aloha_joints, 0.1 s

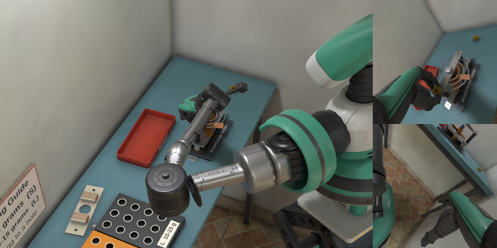R joints -41 43 3 136 43 -45 -24, 261 -200 693, 0 0 -100, 70 71 0, 96, tips 15 -12 123, 21 106 124, 4 106 125, -12 107 122, -28 104 102. L joints 81 77 -75 139 53 -73 63, 434 207 919, 0 0 -100, -100 5 0, 18, tips 14 -30 124, 24 -64 126, 5 -63 125, -10 -43 56, -22 -42 51. Torso joints 215. Base. Camera -554 938 2123, 59 -41 -70, -57 -82 0
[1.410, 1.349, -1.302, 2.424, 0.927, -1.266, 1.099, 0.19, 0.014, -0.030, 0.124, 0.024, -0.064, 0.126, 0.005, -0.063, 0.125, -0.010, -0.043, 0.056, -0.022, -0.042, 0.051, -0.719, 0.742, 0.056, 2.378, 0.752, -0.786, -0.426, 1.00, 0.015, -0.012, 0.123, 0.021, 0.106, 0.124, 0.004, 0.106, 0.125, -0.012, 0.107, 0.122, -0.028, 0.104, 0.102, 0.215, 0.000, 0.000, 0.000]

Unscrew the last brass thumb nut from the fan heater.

[1.401, 1.147, -1.296, 2.398, 0.813, -1.686, 1.595, 0.03, 0.017, -0.043, 0.120, 0.022, -0.055, 0.123, 0.005, -0.057, 0.123, -0.010, -0.043, 0.056, -0.022, -0.042, 0.051, -0.718, 0.743, 0.056, 2.378, 0.752, -0.787, -0.425, 1.00, 0.015, -0.012, 0.123, 0.021, 0.106, 0.124, 0.004, 0.106, 0.125, -0.013, 0.107, 0.122, -0.028, 0.104, 0.102, 0.215, 0.000, 0.000, 0.000]
